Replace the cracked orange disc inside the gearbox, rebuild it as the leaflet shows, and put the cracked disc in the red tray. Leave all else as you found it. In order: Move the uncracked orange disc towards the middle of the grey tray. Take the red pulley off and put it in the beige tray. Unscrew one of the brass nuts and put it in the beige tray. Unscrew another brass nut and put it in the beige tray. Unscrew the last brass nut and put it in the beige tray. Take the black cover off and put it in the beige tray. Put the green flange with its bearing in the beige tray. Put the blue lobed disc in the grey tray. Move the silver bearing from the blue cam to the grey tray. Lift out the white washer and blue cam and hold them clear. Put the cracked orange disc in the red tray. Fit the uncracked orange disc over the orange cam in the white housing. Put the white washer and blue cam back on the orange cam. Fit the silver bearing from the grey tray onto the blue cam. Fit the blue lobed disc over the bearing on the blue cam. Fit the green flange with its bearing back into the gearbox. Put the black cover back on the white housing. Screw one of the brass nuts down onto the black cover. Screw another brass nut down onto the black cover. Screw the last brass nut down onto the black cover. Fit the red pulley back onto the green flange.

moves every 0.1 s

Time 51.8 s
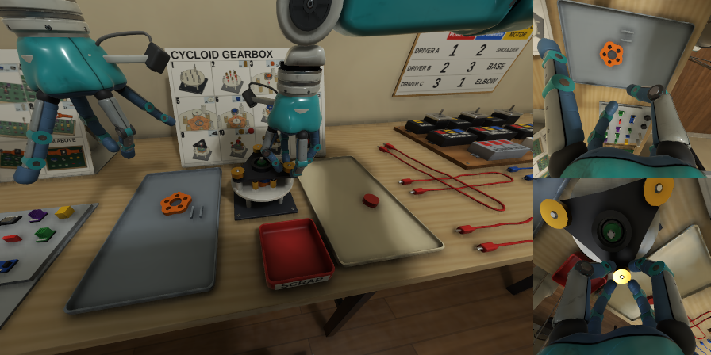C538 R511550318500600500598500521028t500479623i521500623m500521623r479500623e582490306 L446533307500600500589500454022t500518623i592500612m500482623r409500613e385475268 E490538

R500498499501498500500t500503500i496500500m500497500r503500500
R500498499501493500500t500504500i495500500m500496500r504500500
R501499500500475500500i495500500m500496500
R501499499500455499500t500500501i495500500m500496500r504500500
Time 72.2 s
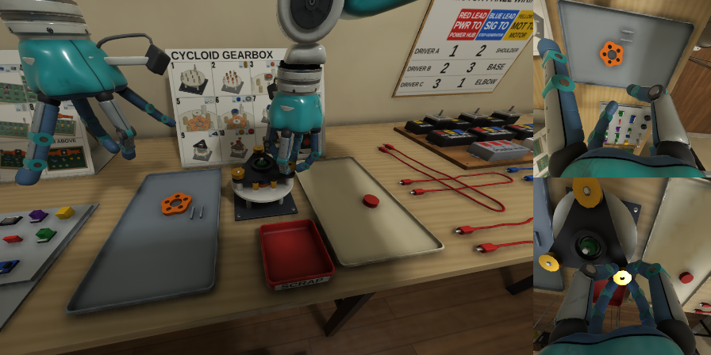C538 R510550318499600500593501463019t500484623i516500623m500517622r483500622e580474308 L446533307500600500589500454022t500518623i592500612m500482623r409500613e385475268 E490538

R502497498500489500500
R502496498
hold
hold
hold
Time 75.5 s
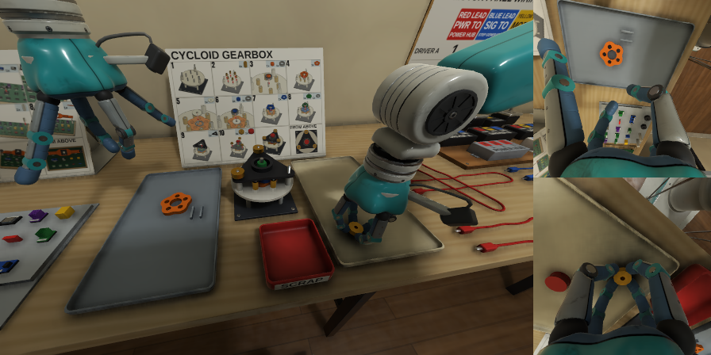C538 R540570298500600500400500506020t500485622i516500623m500518623r483500622e607487298 L446533307500600500589500454022t500518623i592500612m500482623r409500613e385476268 E490538

Ri486501493m500486493r513501494
Rt500508496i487501493r512501494
Ri487501493r512501494
R500500500i487501493m500487494r512501494
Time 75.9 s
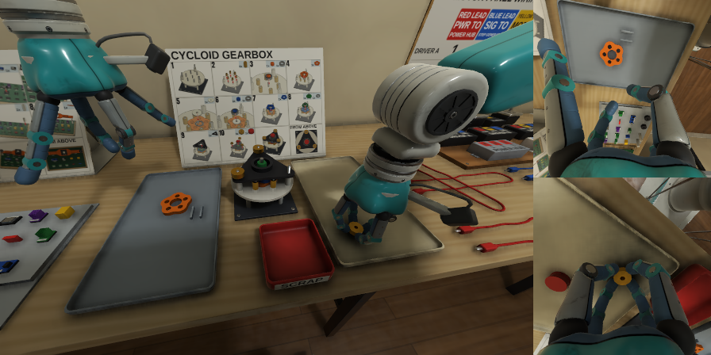C538 R540570298500600500400500506020t500485622i516500622m500518623r483500622e607487298 L446533307500600500589500454022t500518623i592500612m500482623r409500613e385476268 E490538

hold
R500500499i486501493m500486493r512501494
Rt500510495i484501492m500484492r514501493
Rt500511494i482501491m500482491r516501492
Rt500512494i482501490m500482490r517501491
Ri482501490r517501491
Ri482501490r517501491
Rt500509495i486501493m500486493r513501493
Rt500503499i495500498m500495498r505500498
Rt500499500i501500500m500501500r499500500
Rt500498500i502500500m500502500r498500500
Rt500497500i503500500m500503500r497500500
Rt500496500i503500500m500503500r496500500
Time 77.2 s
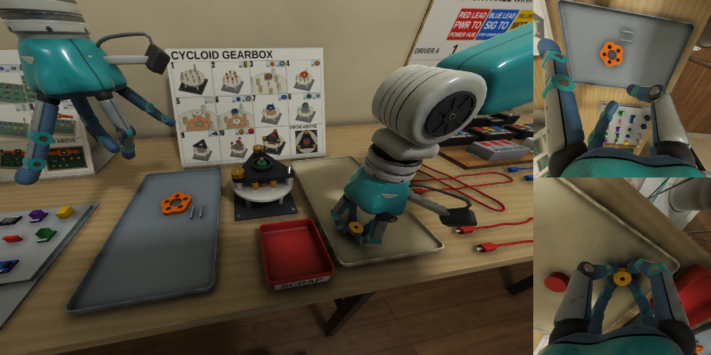C538 R540571298500600500400500506025t500482623i519500623m500520623r481500622e607487298 L446533307500600500589500454022t500518623i592500612m500482623r409500613e385476268 E490538

Ri503500500m500503500r497500500
Rt500497500i503500500
R500497500t500498500
R500487500500501500500t500498500r499500500
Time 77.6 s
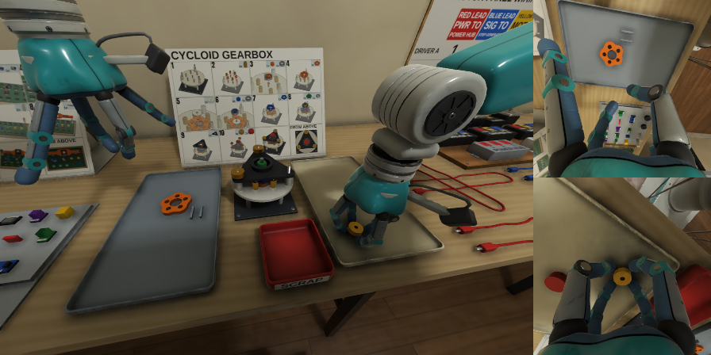C538 R540570298500600500400500506031t500478623i522500623m500523623r478500622e607487298 L446533307500600500589500454022t500518623i592500612m500482623r409500613e385476268 E490538

R499475500500503500500i501500501r499500501
R494467504501509500500
R488464509500516500500
R481461516500527500500e487483509
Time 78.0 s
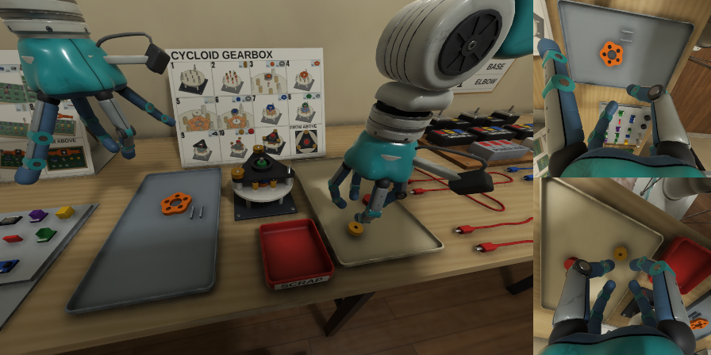C538 R537558300500600501402500519032t500477623i523500623m500523623r477500623e607481299 L446533307500600500589500454022t500518623i592500612m500482623r409500613e385476268 E490538

R475462522500536500500e482485511
R471467525500544500500e476489512
R470475525500549500500e472493512
R471485525500551500500
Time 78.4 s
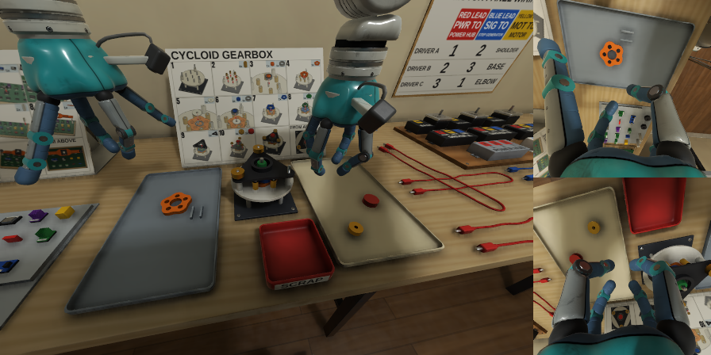C538 R524543312500600500441500580032t500477623i523500623m500523623r477500623e597475304 L446533307500600500589500454022t500518623i592500612m500482623r409500613e385476268 E490538

R472493524501552501500
R473497523501553501500
R473499523501553501500
R473500524500554500500
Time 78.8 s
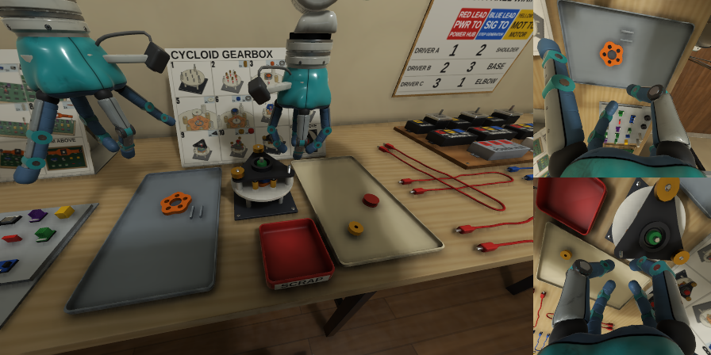C538 R512543323500600500517500599032t500477623i523500623m500523623r477500623e584478308 L446533307500600500589500454022t500518623i592500612m500482623r409500613e385476268 E490538

R472500524500554500500
R472499523501553501500e469503502
R473499523501552501500e468501501
R476498521501548501500e470501500
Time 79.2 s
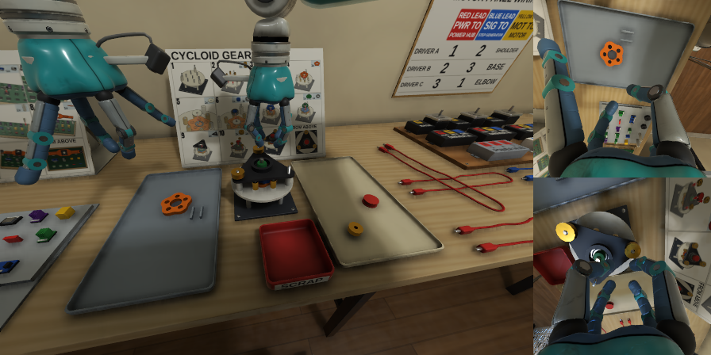C538 R500543333500600500582500557032t500477623i523500623m500523623r477500623e570480309 L446533307500600500589500454022t500518623i592500612m500482623r409500613e385476268 E490538

R480499517500541500500
R488498510501524500500
R496498503501508500500
hold
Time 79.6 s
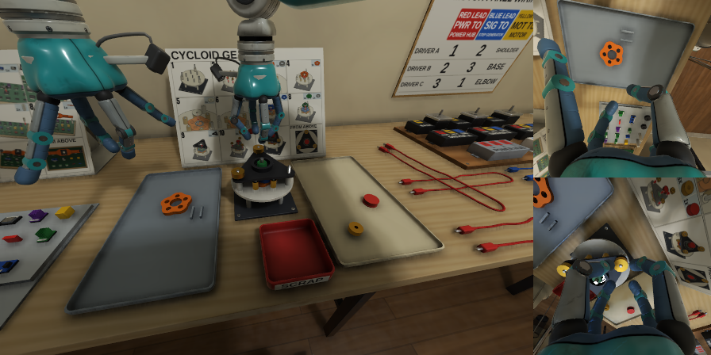C538 R495543337500600500595500530032t500477623i523500623m500523623r477500623e562481308 L446533307500600500589500454022t500518623i592500612m500482623r409500613e385476268 E490538

hold
R500499499
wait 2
R500502499500508500500t500501500i496500499m500498500r503500499
R500505499500516501500t500506498i490500496m500492497r510500496
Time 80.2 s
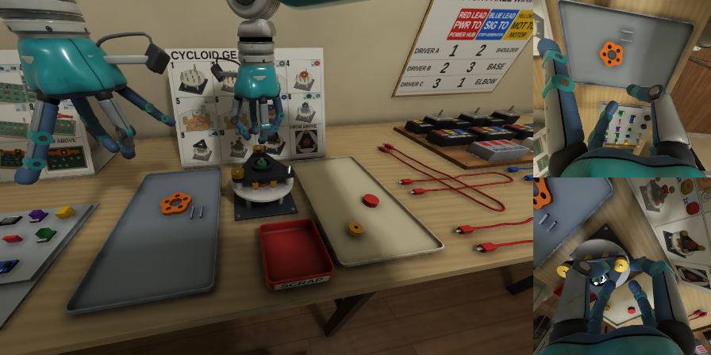C538 R495543337500600500596500529032t500477623i523500623m500523623r477500623e562481308 L446533307500600500589500454022t500518623i592500612m500482623r409500613e385476268 E490538

R500506498500518501500t500502499i496500498m500497499r504500498
R500506498500518500500t500500501i502500501m500501501r498500501
R500508498500516500500i505500502
R500510499500512500500
